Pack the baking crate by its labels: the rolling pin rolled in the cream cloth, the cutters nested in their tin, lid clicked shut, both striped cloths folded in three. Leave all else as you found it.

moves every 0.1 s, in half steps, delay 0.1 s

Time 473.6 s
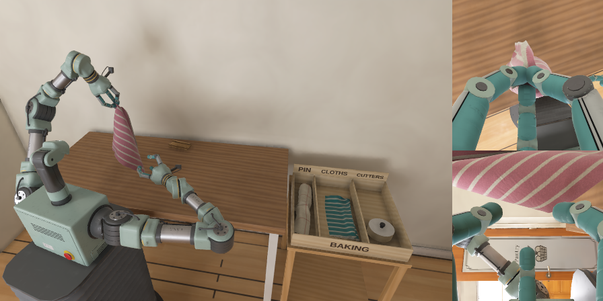C533 R405690515430500571464586465055t500465646i531518647m469517647e489699418 L369631557531588536595471490000t500505647i504496648m489493646e299626528

R495500505486498509500 L493494496500510498500
R495504511477494517500t500505500i496497500m504498500 L491492494500514498500
R494504515473494520500t500501500i499500500 L489490493500518500500
R496506516468492523500t500504499i494497498m506497498 L490488491500520498500
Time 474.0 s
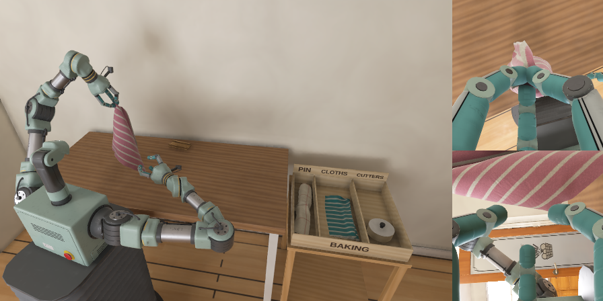C533 R405690516429501570461582459046t500470646i527515647m472516647e489699419 L369631556533588534595470486000t500505647i504496648m489493646e298626528

R496504516465492525500t500502500i498499500m503499500 L492488492500520498500
R496504516465492525500t500504499i494497498m506497498 L490488491500520498500
R496504518465492525500t500500501i501500501m500500501 L492488492500522498500
R496504518468492523500t500504499i495497499m504497499 L490488491500522498500
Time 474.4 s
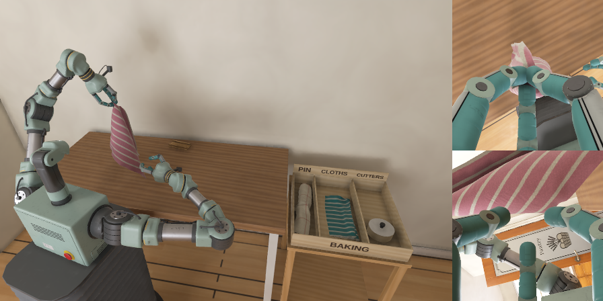C533 R405692519425505566452564440036t500473646i522513645m478513645e489702423 L368629555537588530592470474000t500505647i504496647m489493646e296626528

R498506518465492525500t500499501i502501501m498501501 L492488492500522498500
R498506516465492525500 L490488491500520498500
R498504516465492525500 L490488491500520498500
R498504516468492523500e497506530 L490488489500520498500
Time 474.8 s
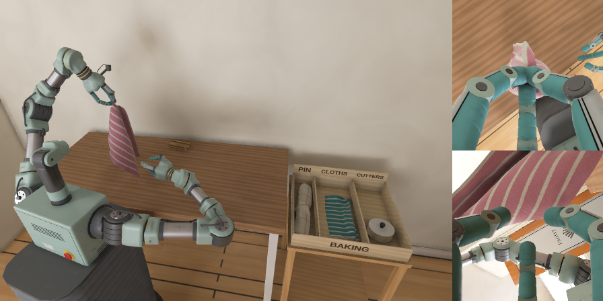C533 R405693522421507561447543427038t500473647i523513646m477513646e488704428 L367627554542587525587469462000t500505647i504496647m489493646e295626529

R496506518468492523500 L490488491500520498500
R496506518468492523500 L492488492500522498500
R498506518465492525500 L492490492500522498500
R498506516465492525500 L492490492500522498500
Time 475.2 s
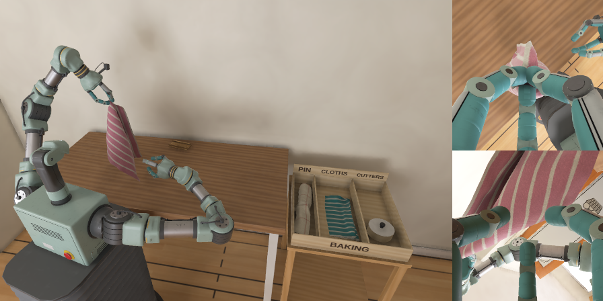C533 R404695525417506555447520418039t500472647i524514646m476514646e488705433 L366626552545587520582469452000t500505647i504496647m489493646e294626529

R498506516465492525500 L492490490500520498500
R498506516466492523500 L490488491500520498500
R498506518465492525500 L490488489500520498500
R498506518465492525500 L490488491500520498500
